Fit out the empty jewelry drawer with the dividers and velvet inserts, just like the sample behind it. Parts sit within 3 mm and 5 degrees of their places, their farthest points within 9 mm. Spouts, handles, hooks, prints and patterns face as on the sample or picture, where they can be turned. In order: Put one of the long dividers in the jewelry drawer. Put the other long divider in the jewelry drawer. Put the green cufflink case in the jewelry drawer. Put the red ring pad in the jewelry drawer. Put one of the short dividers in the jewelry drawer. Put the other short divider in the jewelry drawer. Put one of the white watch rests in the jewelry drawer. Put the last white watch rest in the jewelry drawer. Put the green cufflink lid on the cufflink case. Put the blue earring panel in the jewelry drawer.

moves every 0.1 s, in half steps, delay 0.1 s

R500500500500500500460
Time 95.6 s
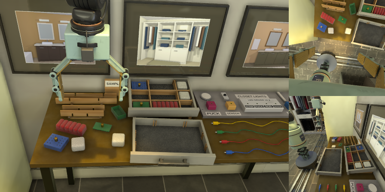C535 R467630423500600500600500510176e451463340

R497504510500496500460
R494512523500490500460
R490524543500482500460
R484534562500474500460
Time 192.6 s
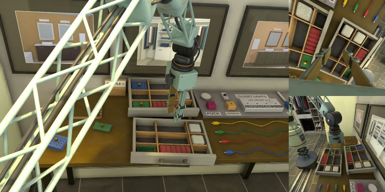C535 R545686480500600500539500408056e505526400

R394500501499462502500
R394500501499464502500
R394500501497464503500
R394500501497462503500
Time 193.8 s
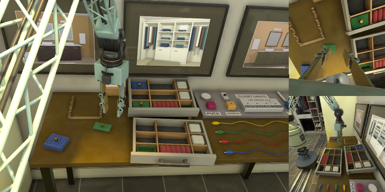C535 R476688482502600500595498469056e463513406

R453538501499484502500
R479534501501492503500
R492524499
R498512499
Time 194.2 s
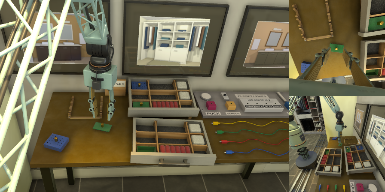C535 R467695482501600500598499480056e456517410

R500504500499500502500
hold
hold
hold
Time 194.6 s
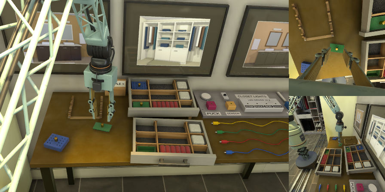C535 R467696482500600499598500480056e457518410

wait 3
R500514500500500500476
R499528502
R501538503
R500540500
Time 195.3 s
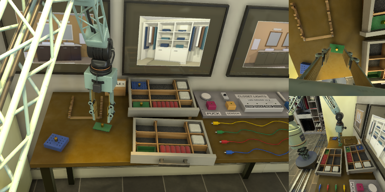C535 R467699482500600499598500480050e457520412

R500538500
R499532502
R500520500
R500512500
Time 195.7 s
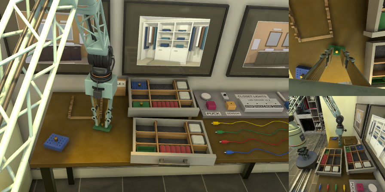C535 R467707483500600499598500480032e458527416

hold
hold
R500500500
hold
R500500500500500500477
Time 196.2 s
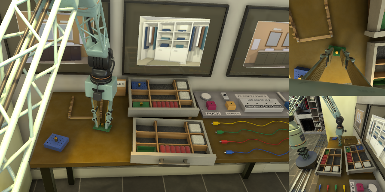C535 R467708482500600499598500480032e458527416

hold
hold
hold
hold
hold
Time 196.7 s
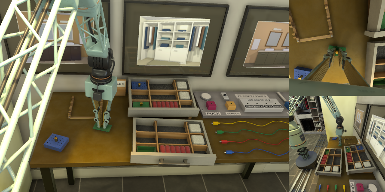C535 R467708482500600499598500480012e458527416

R500498500
R500484500
R500466500
R503444499
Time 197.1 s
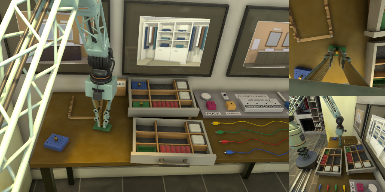C535 R467707483500600499598500480011e458526416

R508430494
R526430479500498500500
R546444462498494499500
R564466452497492501500
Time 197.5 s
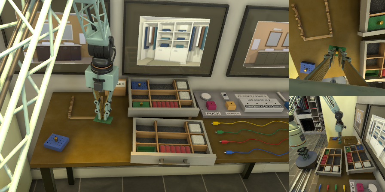C535 R469693481501600500598499481011e458516408

R574480447497492501500
R581492440498492499500
R579498440498492499500
R579502440498492499500
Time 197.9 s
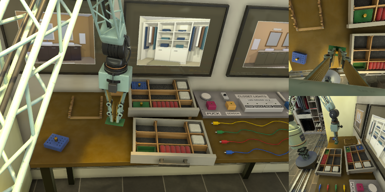C535 R485688469500600500599500487011e469508400

R581502440498492499500
R579500440498492499500
R577500439497494497500
R573506444497494497500
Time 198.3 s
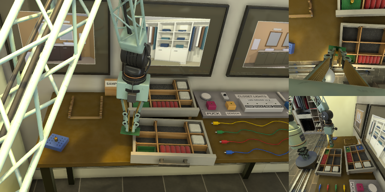C535 R505688454499600501600501494011e484504392

R565512450497494497500
R550520462499494497500
R532522475
R516520489
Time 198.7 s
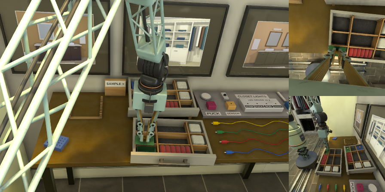C535 R517691444500600501600500498011e492505389

R505514497
hold
R499500502498500499500
hold
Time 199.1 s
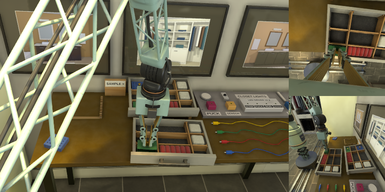C535 R518694443500600500600500498011e493507390

hold
hold
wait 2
R499506497
R499514496
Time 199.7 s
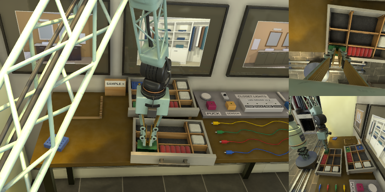C535 R518693443500600499600500498011e493507390

R499520497
R500522500
R500524500500498500500
R500524500500496500500
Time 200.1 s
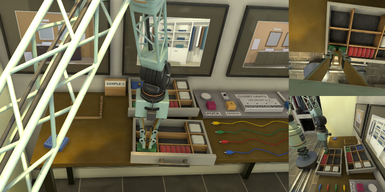C535 R518697442500600499600500498011e494509392

R500516500
R500508500
R500504500
hold
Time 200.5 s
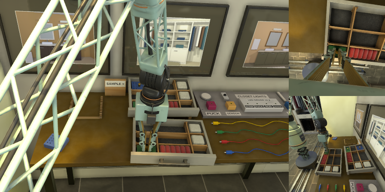C535 R518701442500600499600500500011e495512394

hold
R500500500500498500520
hold
hold
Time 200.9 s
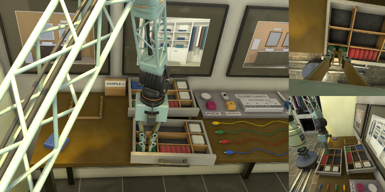C535 R518701442500600499600500501025e495512394

hold
R500498500
R500482500
R498462499
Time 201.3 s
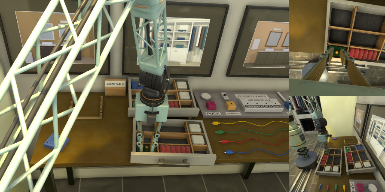C535 R518701442500600499600500501032e494512394

R487440500500502500500
R472432503500504500500
R441446508500506500500
R413470509498508499500
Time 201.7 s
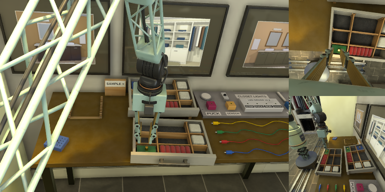C535 R514688443501600500600499499032e490503388

R396488510498508499500
R393496511497508501500
R393500511499508504500
R391502511499508504500
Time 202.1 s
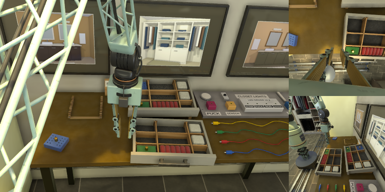C535 R491685446502600499600498492032e475498389

R391500511501510503500
R391500512501510503500
R393500511499508504500
R393500511499508504500
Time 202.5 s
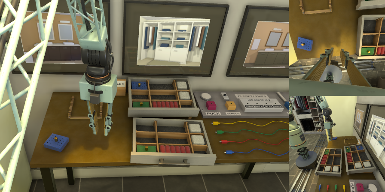C535 R467685448502600500599498485032e459497392

R393502511501508504500
R391502511501508504500
R393504511501508504500
R395506512501508504500
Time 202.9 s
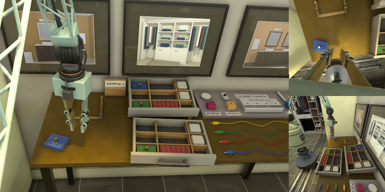C535 R441685451502600499598498478032e439498394

R404518511501508504500
R415530510501508503500
R441540508
R465542503501502504500
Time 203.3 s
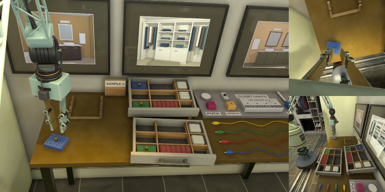C535 R423691453502600499596498473032e427502398

R487534502
R497520501
hold
hold
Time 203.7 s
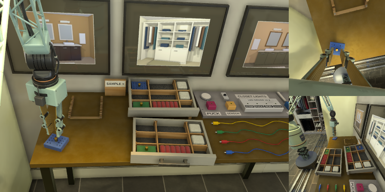C535 R421696453501600499596499473032e426506401

hold
hold
hold
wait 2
R500516500
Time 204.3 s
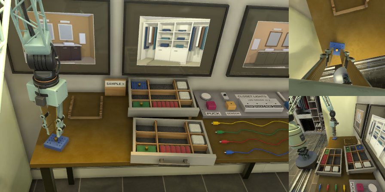C535 R421696453500600500596500473032e427506401

R500530500
R500540500
R501536498
R500526500
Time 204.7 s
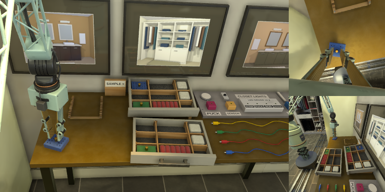C535 R421703453500600499596500473032e426511405

R500514500
R500506500
hold
hold
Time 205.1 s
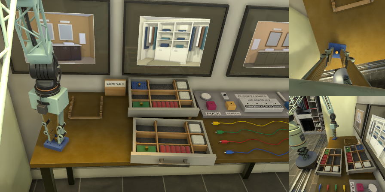C535 R421705453500600500596500473032e426513407

hold
R500500500500500500477
hold
hold
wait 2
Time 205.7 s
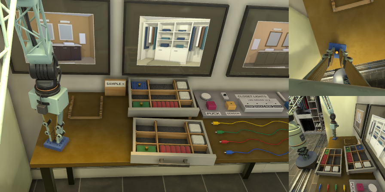C535 R421705453500600500596500473013e426513407

hold
R500496500
R500482500
R502462501
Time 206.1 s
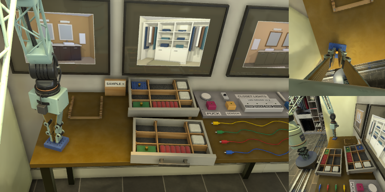C535 R421705453500600500596500473011e426511406

R508440502
R520426504500498500500
R549436512498494499500
R575458521498492499500
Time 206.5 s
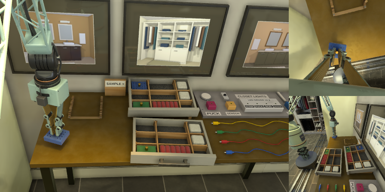C535 R423693454500600500596500473011e428504399

R594480527498492499500
R603492527500490500500
R604500528500490500500
R604502528501490498500
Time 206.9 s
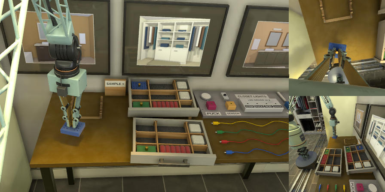C535 R445687460499600500598501481011e446502398

R604500528501490496500
R604500528501490496500
R604500528501490498500
R604500528501490496500
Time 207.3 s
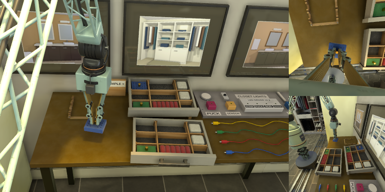C535 R468687465499600499599501489011e460506400

R604502528501490496500
R604500528501490496500
R604502528501490496500
R604502528501490496500
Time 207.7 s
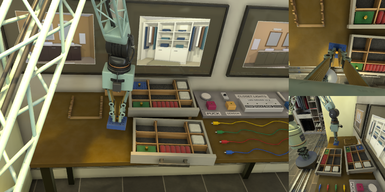C535 R488687471499600499600501495011e471509401

R601502527501490496500
R593506524501492496500
R573510522503494497500
R552514515503494497500
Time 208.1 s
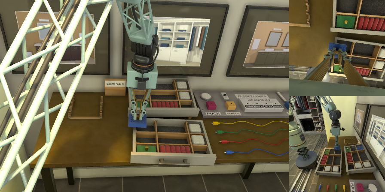C535 R512688477499600499600501503011e486517402

R529514509
R511512504
hold
hold
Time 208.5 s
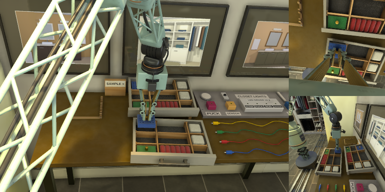C535 R518690478499600499600501506011e488520403

R497500501
hold
hold
hold
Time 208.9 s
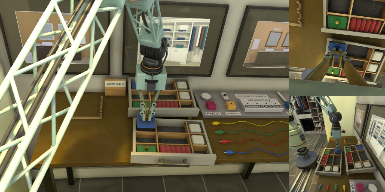C535 R518690478500600500600500506011e488520403

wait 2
R500508500
R499518502
R501526503
R500528500
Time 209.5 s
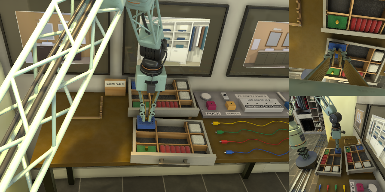C535 R518692479500600500600500505011e488521404

R500528500
R500526500
R500526500500504500500
R500526500
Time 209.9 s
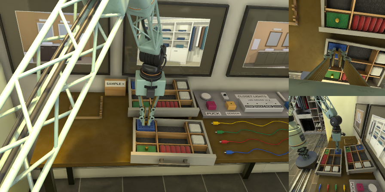C535 R518699479500600500600500505011e489526407

R500520500500504500500
R500512500
hold
hold
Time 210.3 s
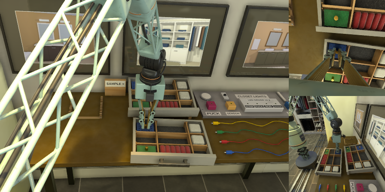C535 R518703479500600499600500502011e490528408

hold
R500502500500500500520
hold
hold
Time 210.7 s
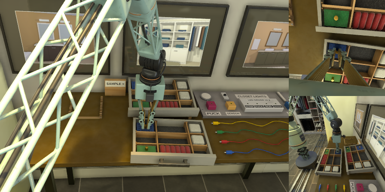C535 R518703479500600499600500502012e490528409

hold
hold
hold
R500492500
R500478500
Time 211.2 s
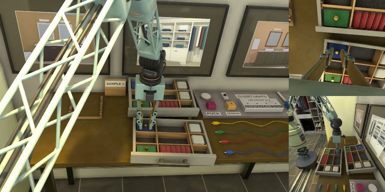C535 R518703479500600499600500502032e490528408

R500458500
R500438500
R500424500
R500418500
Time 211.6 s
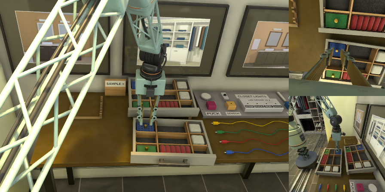C535 R518695479500600500600500502032e489522405

R500418500
R500420500
R500434500
R500450500
